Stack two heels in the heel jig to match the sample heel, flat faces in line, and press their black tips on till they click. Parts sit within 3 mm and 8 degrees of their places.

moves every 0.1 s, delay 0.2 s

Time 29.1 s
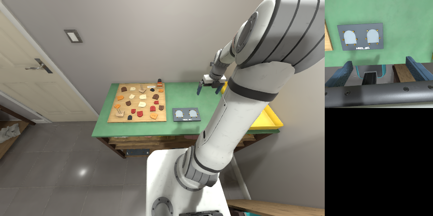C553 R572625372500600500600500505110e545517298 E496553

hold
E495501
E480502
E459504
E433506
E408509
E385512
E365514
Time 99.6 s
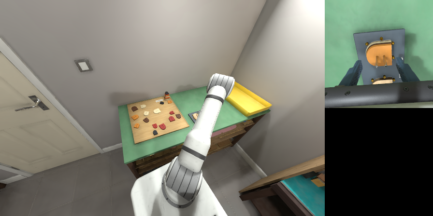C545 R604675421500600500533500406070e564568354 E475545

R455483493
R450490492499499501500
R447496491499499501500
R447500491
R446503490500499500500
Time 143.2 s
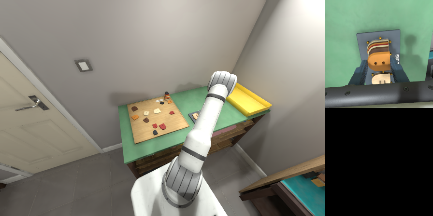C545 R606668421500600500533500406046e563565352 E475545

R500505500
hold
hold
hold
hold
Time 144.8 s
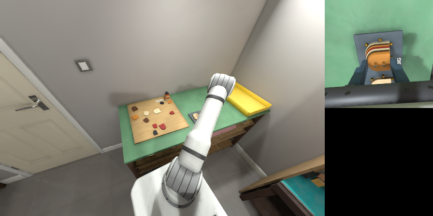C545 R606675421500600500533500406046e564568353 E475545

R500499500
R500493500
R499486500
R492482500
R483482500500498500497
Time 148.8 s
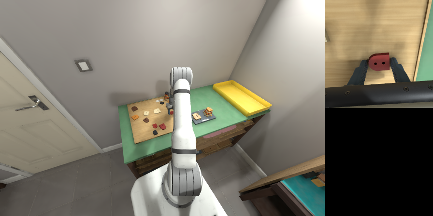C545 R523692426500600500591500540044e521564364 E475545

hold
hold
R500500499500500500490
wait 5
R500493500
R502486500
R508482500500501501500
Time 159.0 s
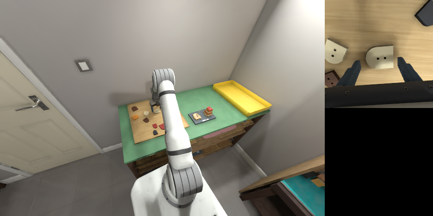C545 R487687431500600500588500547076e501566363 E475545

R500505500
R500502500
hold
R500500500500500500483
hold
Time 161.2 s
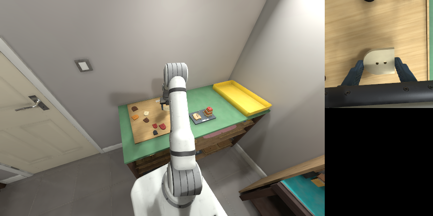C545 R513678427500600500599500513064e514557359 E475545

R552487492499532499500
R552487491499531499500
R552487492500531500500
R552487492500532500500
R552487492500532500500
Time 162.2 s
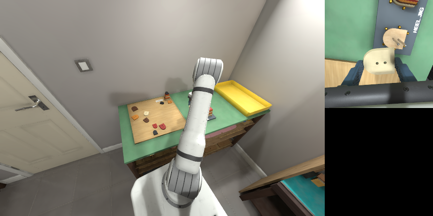C545 R569665418500600500549500413064e542549349 E475545

R530501495500507499500
R521503496
R513503498
R506502499
hold
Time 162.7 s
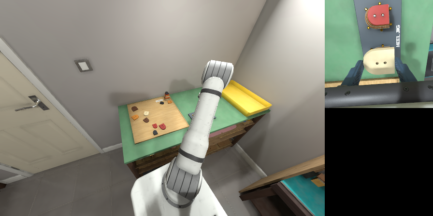C545 R585665415500600500533500406064e552551347 E475545

R500499500
hold
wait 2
R494500498
R489501496
R486501495
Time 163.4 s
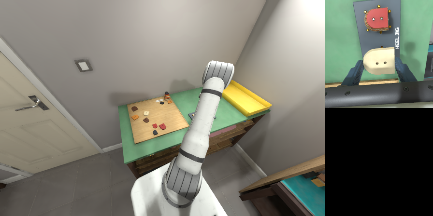C545 R586665415500600500534500406064e552552347 E475545

R485503494
R488505495
R491506497
R496506498
R499506499
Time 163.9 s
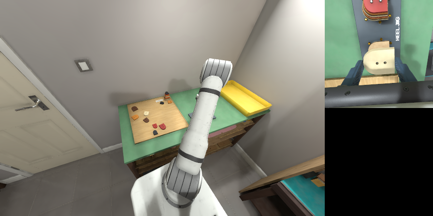C545 R579667412500600500534500406064e549549347 E475545

R500505500
R500505500
R500505500
R500505500
R500503500
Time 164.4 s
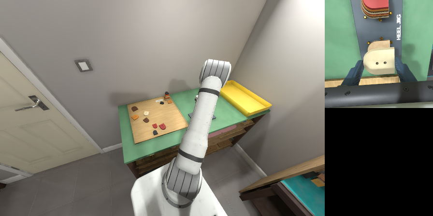C545 R578670412500600500534500406064e549550348 E475545

hold
hold
R500509499
R500519500
R500524500
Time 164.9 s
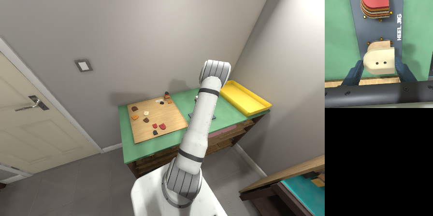C545 R578671412500600500534500406064e549551348 E475545

R500523500
R500523500
R500522500
R500515500
R500506500
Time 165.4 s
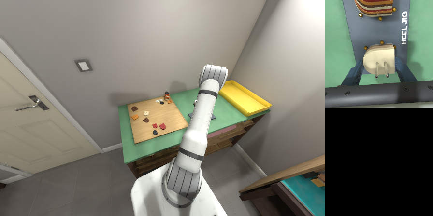C545 R578684412500600500534500406064e551558353 E475545

R500501499
hold
hold
hold
R500500500500500500512
hold
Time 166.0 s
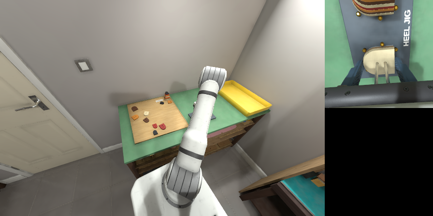C545 R578687412500600500534500406064e552560354 E475545

hold
hold
R500496500
R500491500
R496487501
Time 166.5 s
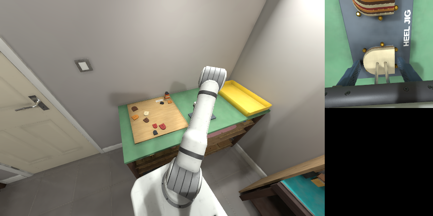C545 R578687412500600500534500406076e552560354 E475545

R489486502
R477489504
R464494507500499500500
R454498509500498500497
R448500510500497501500
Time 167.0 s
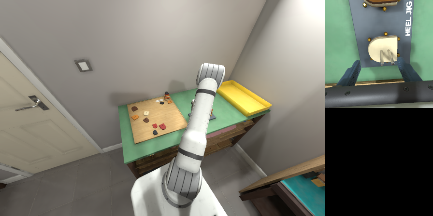C545 R571681413500600500534500406076e548556353 E475545

R447500510500497501500
R447500510500497500500
R446500510500496500500
R446500510500496501500
R447500510500496501500
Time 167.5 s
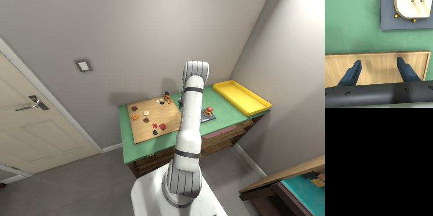C545 R544681419501600500539500408073e534554356 E475545

R447500510500496500500
R446500510500496500500
R446501510500496501500
R447500510501496501500
R447500510501496500500
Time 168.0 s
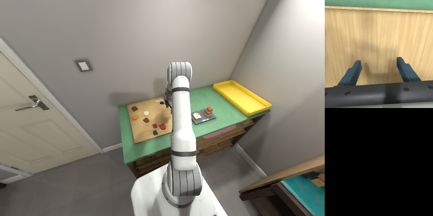C545 R515681425501600500546499411073e518556359 E475545

R446500510500496500500
R446500510500496501500
R447500510500496501500
R447500510500496500500
R447501510500496500500
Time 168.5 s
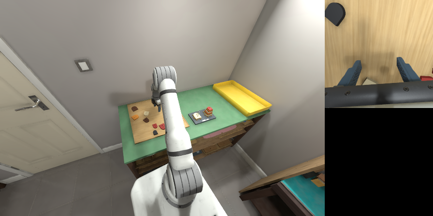C545 R486681430500600500552500415073e502562361 E475545

R447500510500496501500
R447500510500497501500
R447500510501497500500
R448502509501497500500
R451503509500497501500
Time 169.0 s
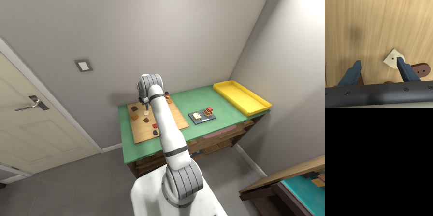C545 R457681436500600500558499418073e487572362 E475545

R458504508
R466505506
R475505504
R484504503
R491503502
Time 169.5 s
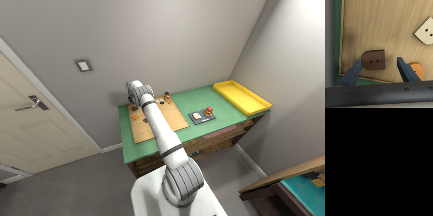C545 R435683441500600500560500420073e475589364 E475545

hold
hold
hold
hold
R499506500
R499513500
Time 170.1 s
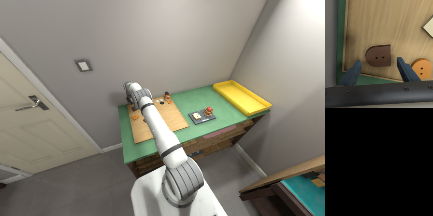C545 R431684441500600500560500420073e472594364 E475545

R499516500
R500514500
R500509500
R500506500
hold
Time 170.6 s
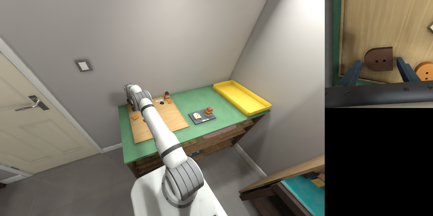C545 R431690441500600500560500420073e472598365 E475545

hold
R500499500500500500483
hold
hold
hold
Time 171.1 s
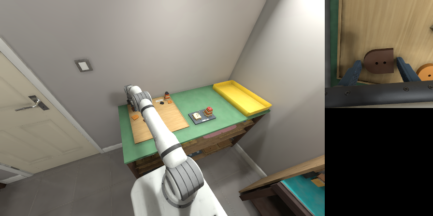C545 R431692442500600500560500420071e472600365 E475545

hold
R500499500500500500492
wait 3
R501493500
R502487499
R507483498
R514485497
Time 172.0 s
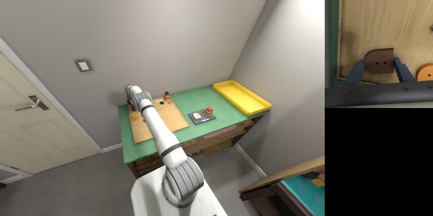C545 R431691442500600500560500420061e472599365 E475545

R527486496500501500500
R539489493
R548490492500502500500
R551491491
R552491491500503499500
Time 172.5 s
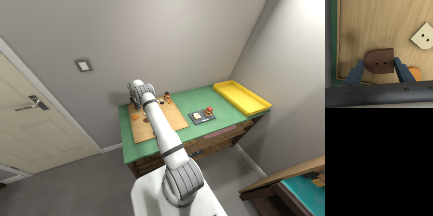C545 R442683440500600500560500420061e478584364 E475545

R553491491500504499500
R553491491499504499500
R552492491499503500500
R552492491500503500500
R552491491500504500500
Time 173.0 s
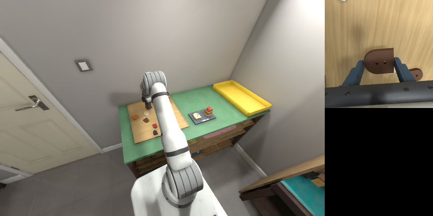C545 R470679435500600500555500416061e492567361 E475545

R553491491500504499500
R553492492500503499500
R552492492499503500500
R552492491499504500500
R552491491500504499500
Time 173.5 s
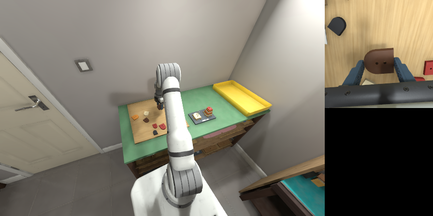C545 R498675430500600501550501413061e507557358 E475545

R552491491500504499500
R552491491500504500500
R553492492500503500500
R553492491500503499500
R552492491500504499500
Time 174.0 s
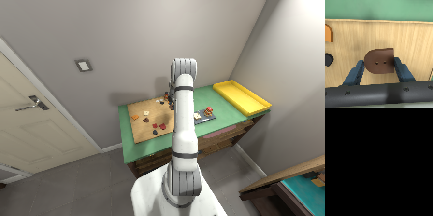C545 R526670425500600500543500410061e522551354 E475545

R552492492500504500500
R552492492500503500500
R552492491500503499500
R551492491499503499500
R549494491499503500500
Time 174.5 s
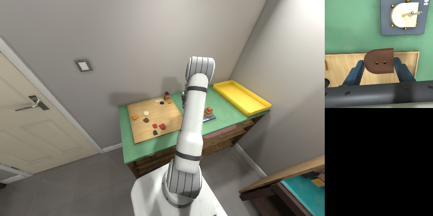C545 R554666420499600500538501407061e536548350 E475545

R545498492500502500500
R538500494
R530502495
R520503497
R512504498
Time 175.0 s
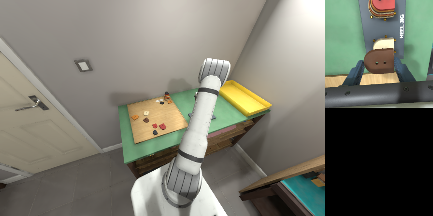C545 R579664415499600500534500406061e549550347 E475545

R506502499
hold
hold
hold
R495500498
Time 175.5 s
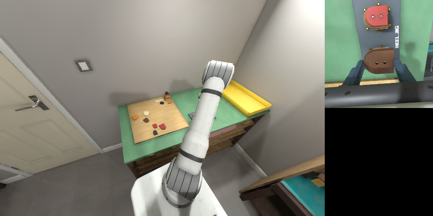C545 R585665414500600500534500406061e552551347 E475545

R491500497
R487501495
R487503495
R489505496
R493506497
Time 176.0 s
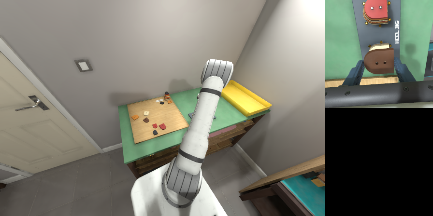C545 R581666413500600500534500406061e550550346 E475545

R496506498
R499506499
R500506500500501500500
R500505500
R500505500
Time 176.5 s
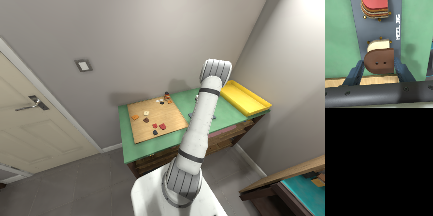C545 R578669412500600500534500406061e549550347 E475545

R500505500
hold
hold
hold
hold
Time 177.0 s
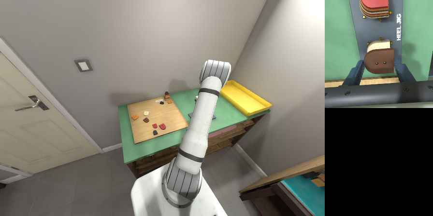C545 R578671412500600500533500406061e550551348 E475545

R500508500
R500517500
R500521500
R500520500
R500519500
R500519500
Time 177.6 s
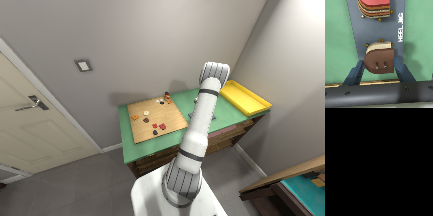C545 R578677412500600500533500406061e551554350 E475545

R500513500
R500506500
hold
hold
hold
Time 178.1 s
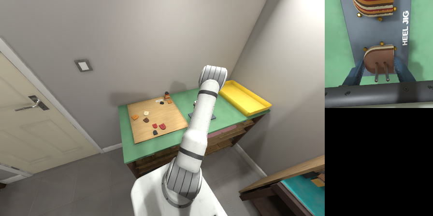C545 R578685412500600500533500406061e552559353 E475545

R500500499500500500512
hold
hold
hold
R500496500
R500490500
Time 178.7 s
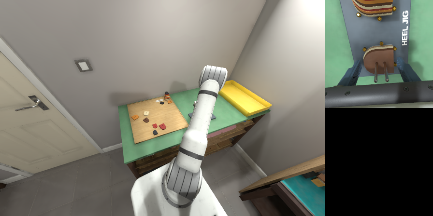C545 R578685412500600500533500406073e552559353 E475545

R495487500
R487487500
R475490500500499500500
R462495500
R452499500500498500489
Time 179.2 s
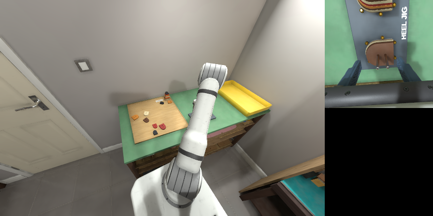C545 R575680412500600500533500406073e550555352 E475545

R447500499500496500500
R445501499500496500500
R444500499500495500500
R444501499500495501500
R445501499500495501500
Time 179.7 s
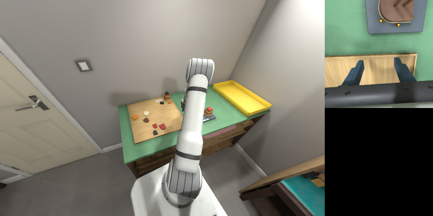C545 R548679412501600500539500408062e536551352 E475545

R445501500500495501500
R444501500500495500500
R444501499500495500500
R445501499500495501500
R445501499500495501500
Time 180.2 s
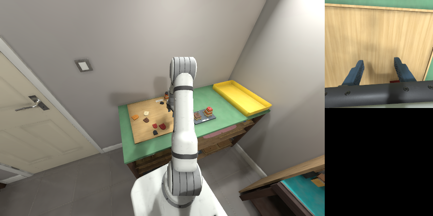C545 R518680412501600500547500412062e519549353 E475545

R445501499500495501500
R444501499500495500500
R444500500500495500500
R444501499500494501500
R445501499500494501500
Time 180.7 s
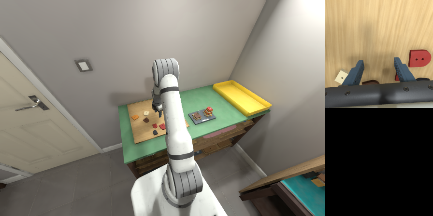C545 R488680412501600500555500417062e503551353 E475545

R445501499500495500500
R445501500500495500500
R446502499500496501500
R449503499500497501500
R456504500
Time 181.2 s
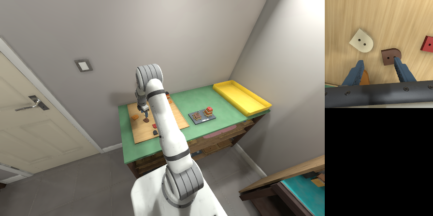C545 R458681412501600500563500423062e486556352 E475545

R464505500500499500500
R474506500500499501500
R482505499
R490503499
hold
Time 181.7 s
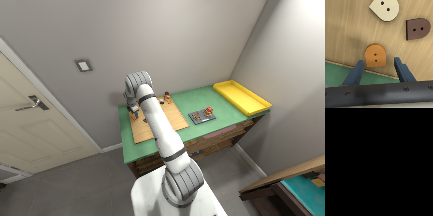C545 R439684412500600500565500424062e475564351 E475545

hold
hold
hold
R500506500
R499513500
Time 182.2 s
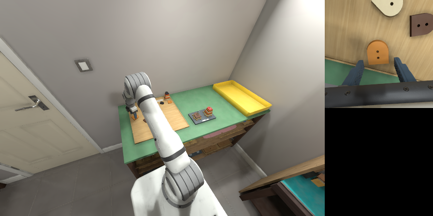C545 R437684412500600500565500424062e473565351 E475545

R499516500
R499514500500501500500
R500509500
R500506499
hold
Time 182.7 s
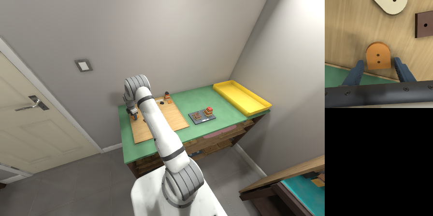C545 R436691412500600500565500424062e472569353 E475545

hold
R501500500500500500483
hold
R500500500
hold
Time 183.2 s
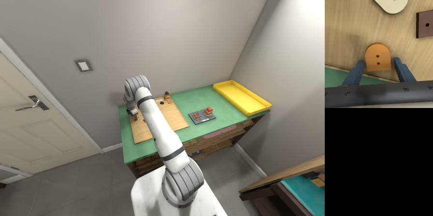C545 R436692412500600500565500424062e472570354 E475545

hold
hold
hold
R500499500500500500490
hold
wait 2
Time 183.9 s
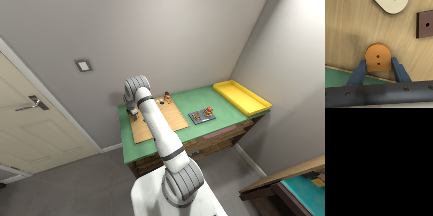C545 R436692412500600500565500424051e472570354 E475545

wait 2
R501493500
R502486500
R508483500
R517484500500499500500
R531486501500497500500
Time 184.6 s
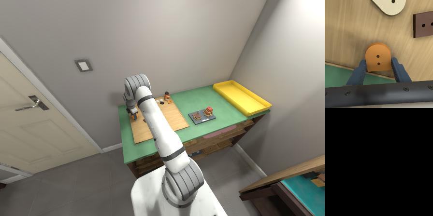C545 R437688412500600500565500424051e472568353 E475545

R543488501500495499500
R551490501500491499500
R554490501500488500500
R555490501500485500500
R555490501500484499500
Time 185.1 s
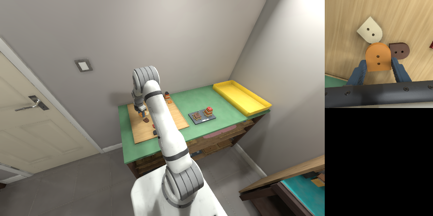C545 R457681412500600500573500431051e483558352 E475545

R555491501500484499500
R555491501500484499500
R556490501500484500500
R555490501499484500500
R555490502500484499500
